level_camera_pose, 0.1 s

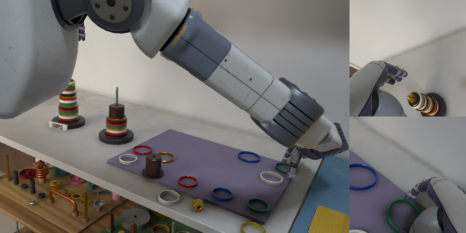R 381 454 913, -22 95 24, 25 -18 95, 80, tips 15 13 108, 21 86 126, 4 131 118, -15 128 112, -33 115 94. L -327 131 1126, 0 100 0, -14 0 -99, 96, tips 15 12 123, 21 -106 124, 4 -106 125, -13 -107 122, -28 -104 102. Base. Camera 468, 2 32 95, 100 -7 0
R595613478478595524525482595080t500500500i500500500m500500500r500500500l500500500 L418533531500600500486500401096t500500500i500500500m500500500r500500500l500500500 B500500500

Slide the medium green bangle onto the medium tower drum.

R595614478477595523525482595065i501490500r500500501l500501499
